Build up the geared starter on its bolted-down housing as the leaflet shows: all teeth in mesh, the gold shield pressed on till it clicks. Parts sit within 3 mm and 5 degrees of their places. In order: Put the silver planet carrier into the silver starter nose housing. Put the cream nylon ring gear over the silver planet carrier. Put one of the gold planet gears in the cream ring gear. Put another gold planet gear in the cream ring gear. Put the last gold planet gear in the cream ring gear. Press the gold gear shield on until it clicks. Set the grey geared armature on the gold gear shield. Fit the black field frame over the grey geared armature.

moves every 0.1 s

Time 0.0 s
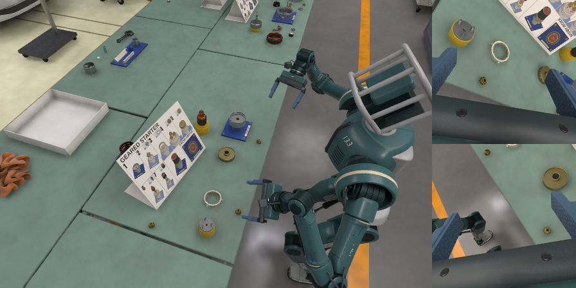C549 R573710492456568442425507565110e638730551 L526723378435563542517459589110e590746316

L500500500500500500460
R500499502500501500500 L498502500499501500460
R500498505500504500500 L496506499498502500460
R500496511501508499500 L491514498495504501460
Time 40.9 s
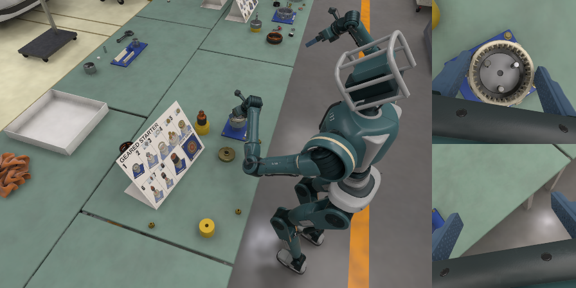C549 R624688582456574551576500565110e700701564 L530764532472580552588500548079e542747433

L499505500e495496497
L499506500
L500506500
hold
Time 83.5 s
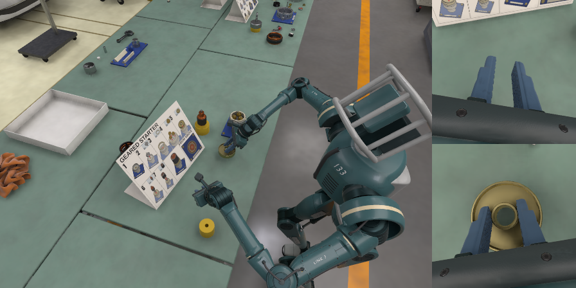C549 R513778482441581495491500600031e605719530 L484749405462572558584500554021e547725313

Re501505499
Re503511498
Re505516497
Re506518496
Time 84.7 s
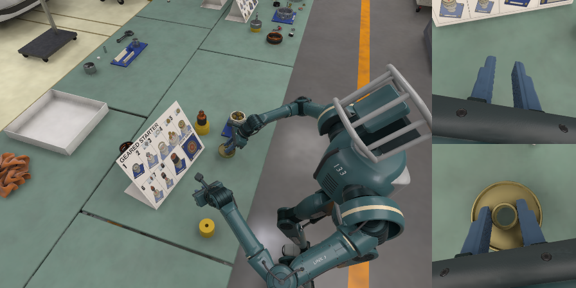C549 R513778482441581495491500600031e611743521 L484749405462572558584500554021e547725313

Re505530479
R501500500e504528478
Re502518485
hold
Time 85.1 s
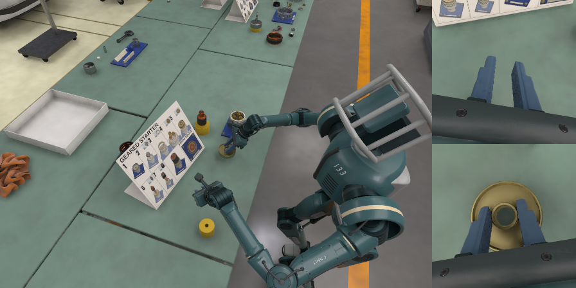C549 R513778482441581495491499600031e612754512 L484749405462572558584500554021e547725313

hold
hold
R501494501500501500500
R502487503
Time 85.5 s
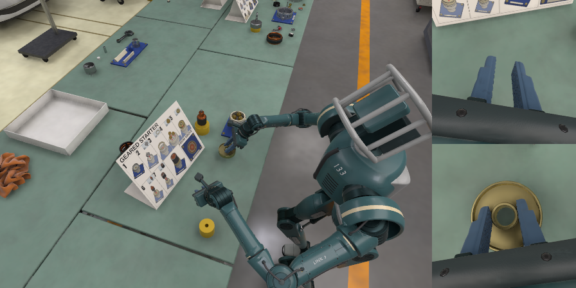C549 R513777482441581496492499600031e612754512 L484749405462572558584500554021e547725313

R503475506500503500500
R505465508499505500500
R507456512500506500500
R508452514500506500500
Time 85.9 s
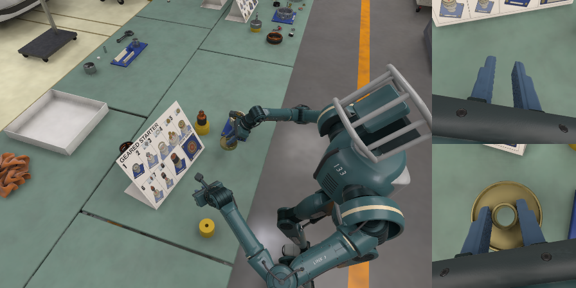C549 R515763486441581499498500600031e610750516 L484749405462572558584500554021e547725313

R509450516500506500500
R510452518500507500500
R512454522500507500500e494483510
R515458527500507500500e501481512
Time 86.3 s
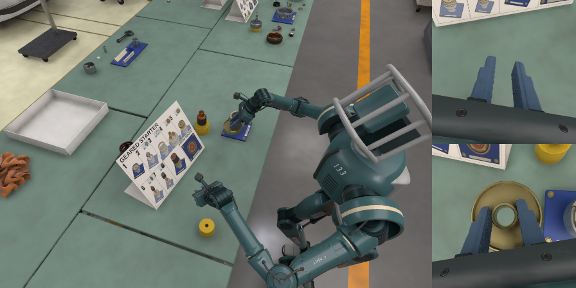C549 R520743494442581505508500600031e606742520 L484749405462572558584500554021e547725313

R519469534500507500500e519473520
R523482539500508500500e533475521
R525498542500508500500e539490512
R524512541500507500500e537509500
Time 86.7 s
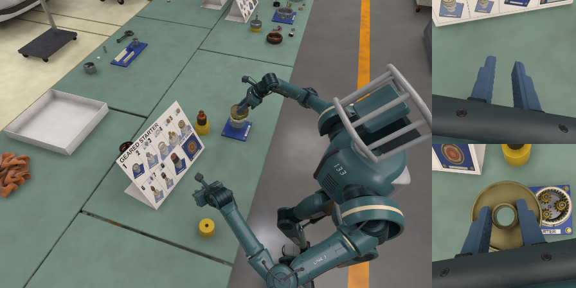C549 R529735510443581511519500598031e618733527 L484749405463572558584500554021e547725313

R521525537501506500500
R518534532501507500500
R514536524500506499500
R511532517500504499500
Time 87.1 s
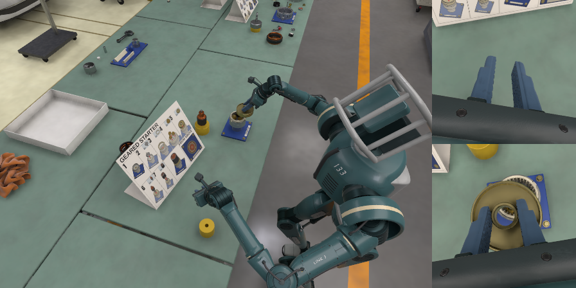C549 R537748524444581516528500596031e631743522 L484749405462572558584500554021e547725313

R506524509
R502516503
R500508500
R501502500500501500500
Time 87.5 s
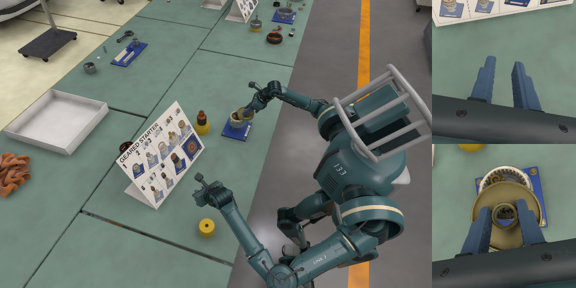C549 R539755527444581517530500596031e635747519 L484749405462572558584500554021e547725313

hold
hold
hold
hold
R495499501
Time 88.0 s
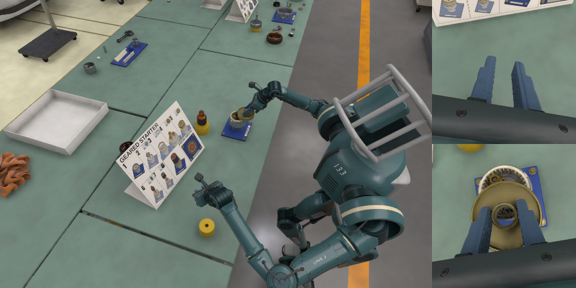C549 R539755527445581518530500595031e635747519 L484749405462572558584500554021e547725313

R490500503
R483500506501500500500
R478500507
R481504506
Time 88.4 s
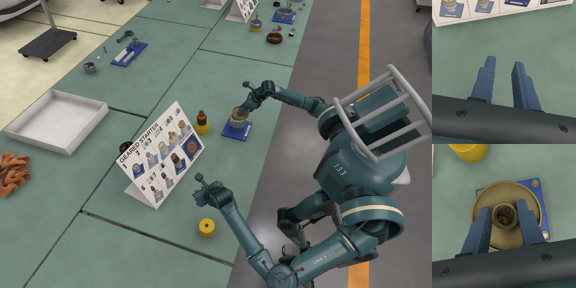C549 R531756529445581518530499595031e629744521 L484749405462572558584500555021e547725313

R488508504
R495509501
R498507500
R500508500
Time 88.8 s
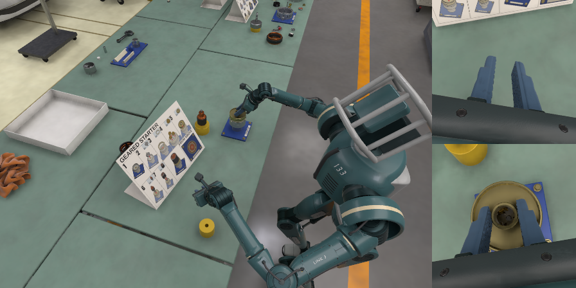C549 R528760530445581518530499595031e628745521 L484749405462572558584500554021e547725313

R501509500
R501510499
R500512500
R500516500
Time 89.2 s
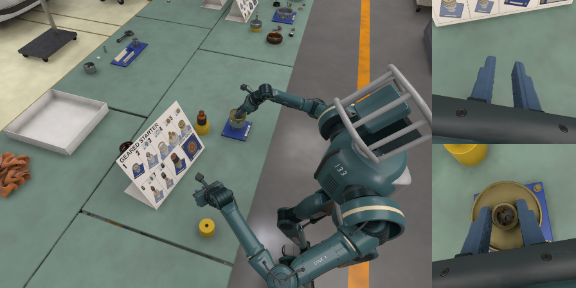C549 R529761530443580519530499595031e629746520 L484749404462572558584500554021e547725313

R500518500
R500518500
hold
R499513499
R499507499
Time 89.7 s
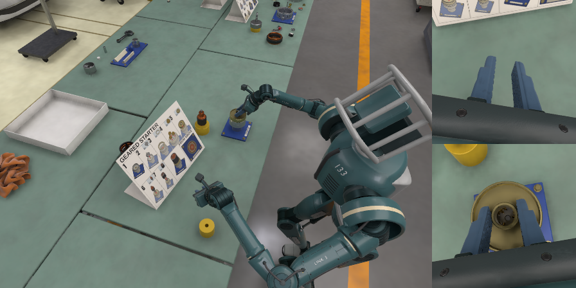C549 R529761530442580519530500595031e629746520 L484749404462572558584500554021e547725313

R499502499
R499497499
R499496499
R499495499
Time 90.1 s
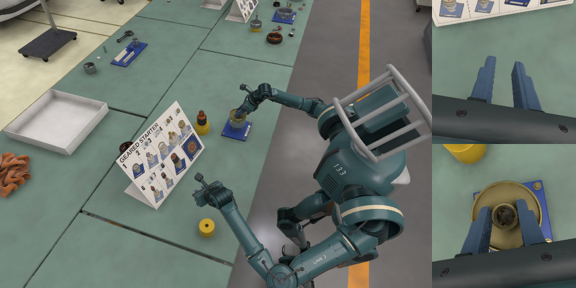C549 R529761530445582518531500595031e628745521 L484749405462572558584500555021e547725313

hold
hold
R500499499500500500500
hold
hold
hold
R500499500
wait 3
R500500500500500500513
hold
hold
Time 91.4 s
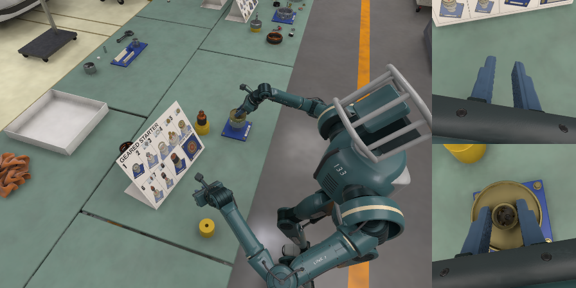C549 R529761530445582518531500595031e628745521 L484749405462572558584500554021e547725313

hold
hold
hold
hold
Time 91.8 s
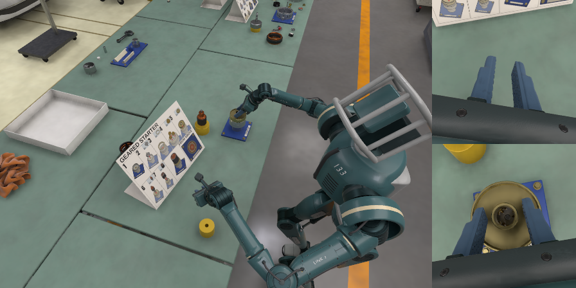C549 R529761530445582518531500595044e628745521 L484749405462572558584500554021e547725313

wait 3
R500500499501500501500
hold
hold
R500499500
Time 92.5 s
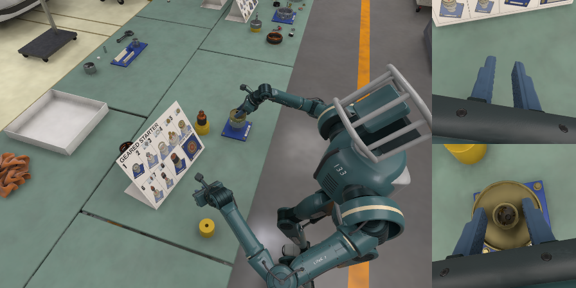C549 R529761530444581519531499595044e629745521 L484749405462572558584500554021e547725313

R501493500
R499484499
R489477498500498501500
R476475497500497502500
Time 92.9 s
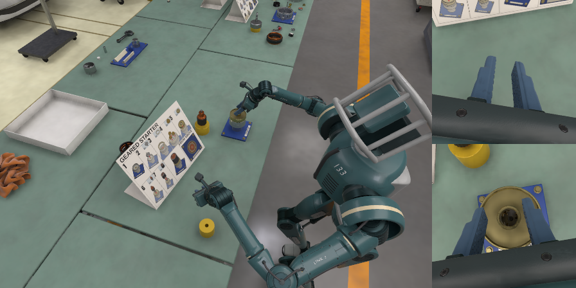C549 R527755529444581518529499596044e626743523 L484749405462572558584500554021e547725313

R462477496501496504500
R452480495501495505526e457494498
R447482495501495505500e453498492
R447484495500495505500e453498488
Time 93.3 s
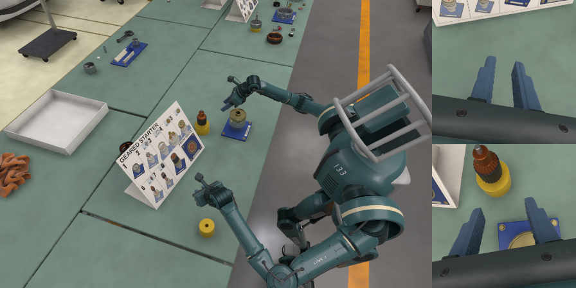C549 R508746528438577515523500597055e608739522 L484749405462572558584500555021e547725313

R451490496501495505500e459498486
R457498497501496505500e467500486
R471506499
R485510500500499501500
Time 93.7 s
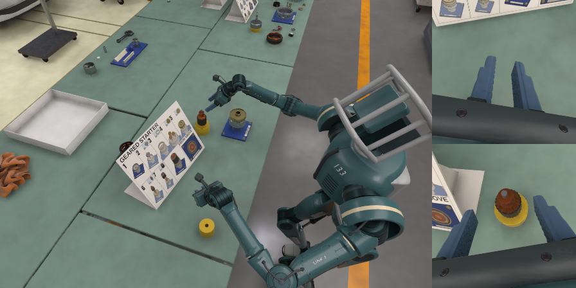C549 R490744526433574512518500598070e593738517 L484749405462572558584500555021e547725313

R494508500
hold
hold
hold
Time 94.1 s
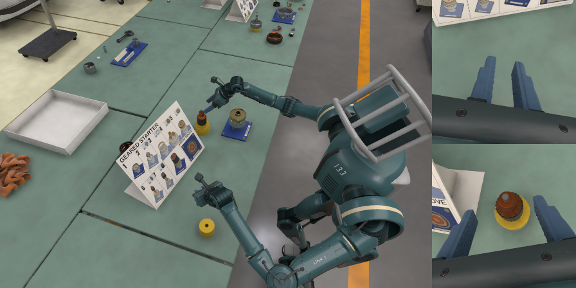C549 R488746526433573512517500598070e593739516 L484749405462572558584500554021e547725313

R498504501
R496510501
R492519502
R489526503
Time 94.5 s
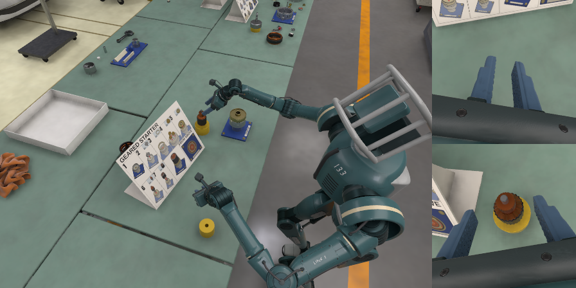C549 R486752527433573512517500598070e592740515 L484749405462572558584500554021e547725313

R488528503
R488528503
R488527502500500501500
R488526502
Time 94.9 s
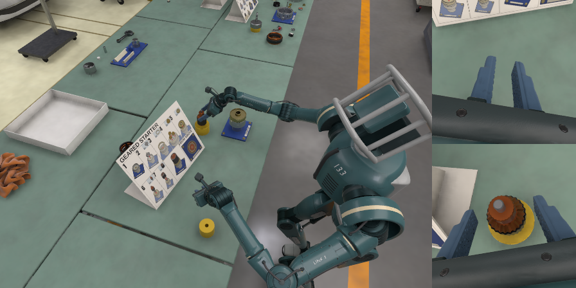C549 R480764528433573511517500599070e590743512 L484749405462572558584500555021e547725313

R490523502
R492517502
R495511501
R497505500
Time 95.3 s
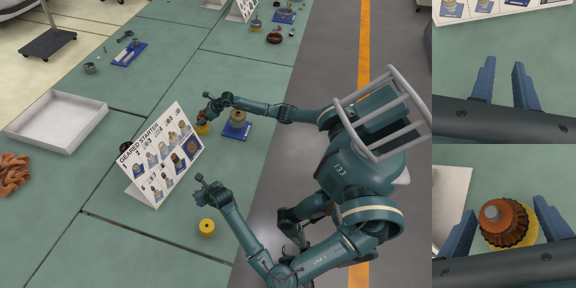C549 R477771529433573512517500599070e587744509 L484749405462572558584500555021e547725313

hold
R500500500
R500500500500500500460
R500500500500500500460
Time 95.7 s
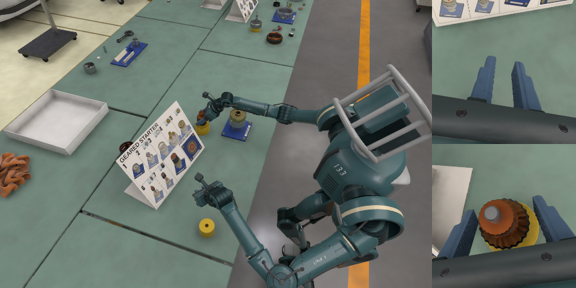C549 R477771529432573512517500599064e587744509 L484749405462572558584500554021e547725313

R500500500500500500460
R500500500500500500460
R500500500500500500460
R500500500500500500490
R500500500500500500490
R500500500500500500490
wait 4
R500494500
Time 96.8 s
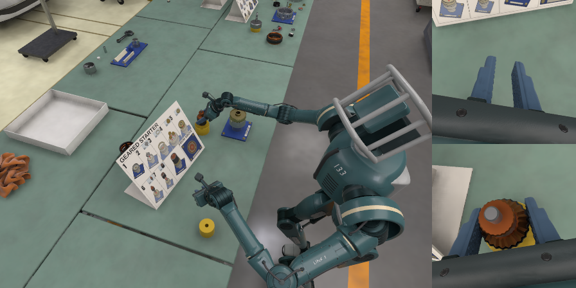C549 R477771529432573512517500599051e587744509 L484749405462572558584500554021e547725313

R500486500
R500472500
R501459500e495490503
R505453499500501501500
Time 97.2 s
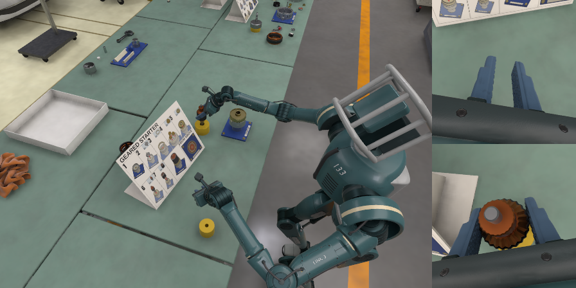C549 R477760529433573512517500598051e586741510 L484749405462572558584500554021e547725313

R511455498500502500500
R525459498501505500500
R538463496500508500500
R545465496500509500500
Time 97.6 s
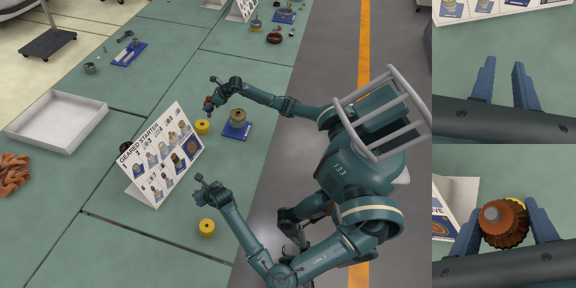C549 R490744528434573518526500597051e591738516 L484749405463572558584500554021e547725313

R546466496500509500500
R547468495500510500500e524497513
R547469495500510500500
R549472496500510500500
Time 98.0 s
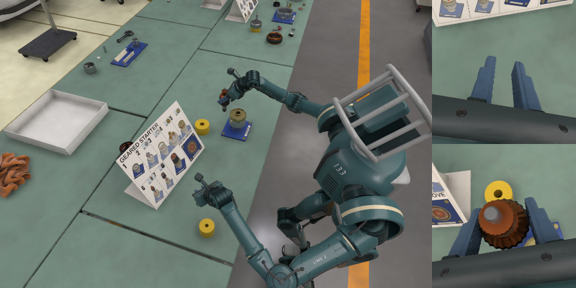C549 R510731526438573527539500592051e602737522 L484749405463572558584499554021e547725313

R551476496500510500500e532484518
R553487495501510500500e543478520
R552499495501510499500e547483516
R545511495500509499500e538501504
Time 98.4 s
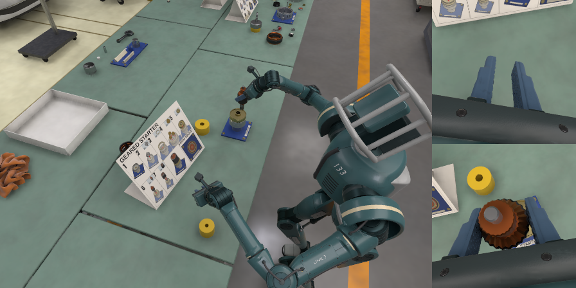C549 R532729524442573536552499585051e619730529 L484749405463572558584500554021e547725313

R535517496500507499500e528516495
R521518498e522511496
R509513499500502500500e517499501
R503506500e509496502
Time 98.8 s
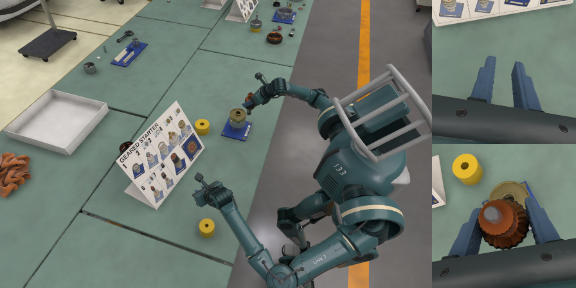C549 R539736523445574539557499582051e629734527 L484749405463572558584500554021e547725313

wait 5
R501497499
hold
hold
R497497502
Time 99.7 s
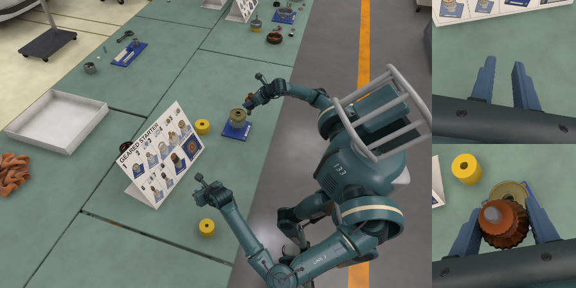C549 R539736523445574539557499582051e629734527 L484749405462572558584500554021e547725313

R491497506
R484498512
R478499515
R477499516
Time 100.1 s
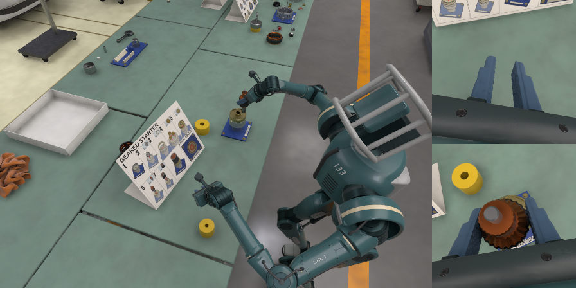C549 R531737529445574539557499582051e626730529 L484749405462572558584500555021e547725313

R480499515500500501500
R488503509
R496508503
R500510499
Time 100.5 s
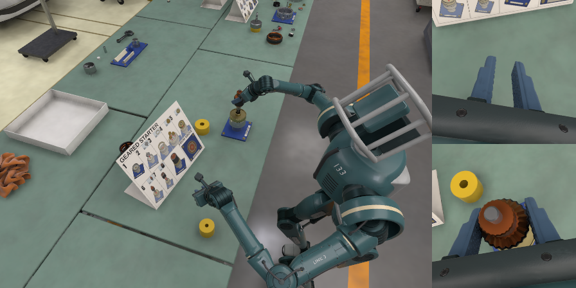C549 R527740533444574539557499582051e624728530 L484749405462572558584500554021e547725313

R501509499
R501508499
R501508499
R501508499
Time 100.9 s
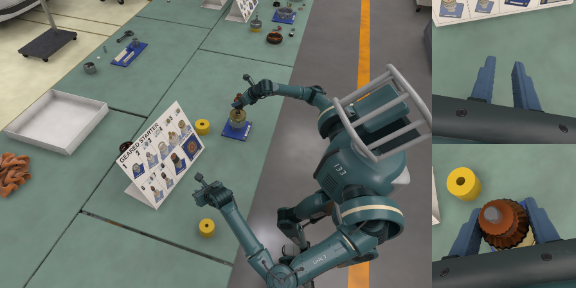C549 R526745532444573539557500582051e625731529 L484749405462572558584500554021e547725313

R501507499
hold
hold
hold
R501497499500499500500
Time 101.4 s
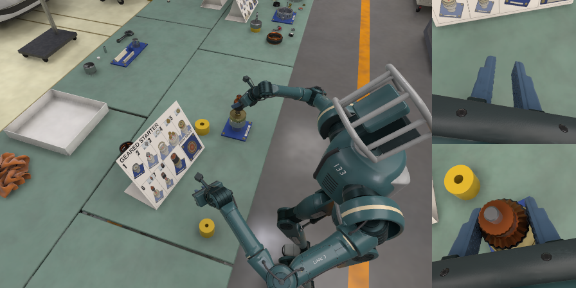C549 R527747533444573539557500582051e626732528 L484749405462572558584500554021e547725313

R500498498500497500500
R500498498500494500500
R500499498500490500500
R500500497500486500500
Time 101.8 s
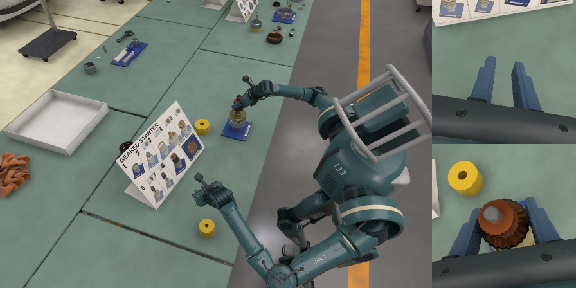C549 R526747532441574533549500587051e628732528 L484749405462572558584500554021e547725313

R500501496500484500500
R500500496500484501500
R500500497500484501500
R500500497500485500500
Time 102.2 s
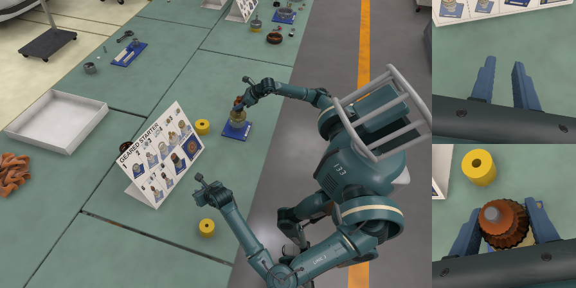C549 R526749531434573518526500596051e632734527 L484749405462572558584500554021e547725313

R500501497500487500500
R501502497500488500500
R501503497500489500500
R501502498500491500500
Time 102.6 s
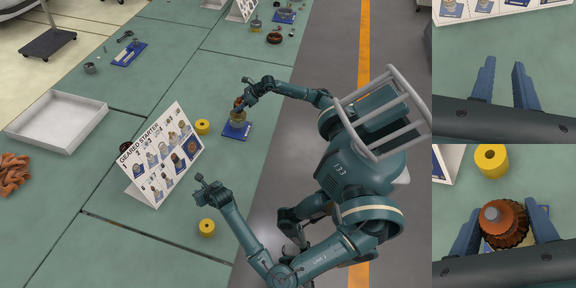C549 R526750530432573505508500600051e634735526 L484749405462572558584500554021e547725313

R501501498500493500500
R501499499500496500500
hold
hold
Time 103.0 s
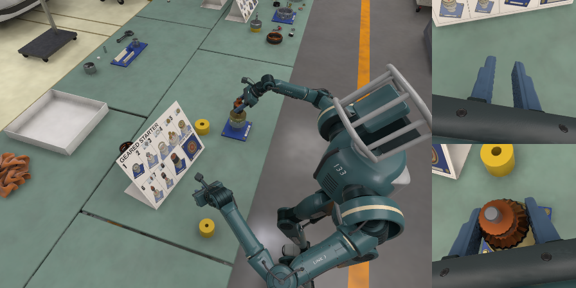C549 R526751530432573500501500600051e634735526 L484749405462572558584500554021e547725313

R500501499500500500515
hold
hold
hold
